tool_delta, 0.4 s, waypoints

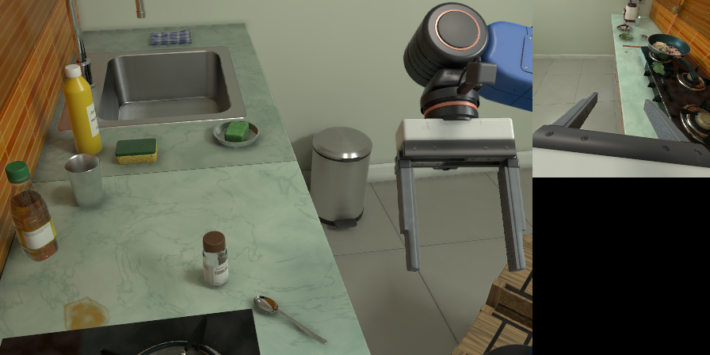R 228 433 460, -1 62 -78, -100 4 4, 104. Camera 725, 0 57 82, 100 0 0

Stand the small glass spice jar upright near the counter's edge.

R411597471465490539490
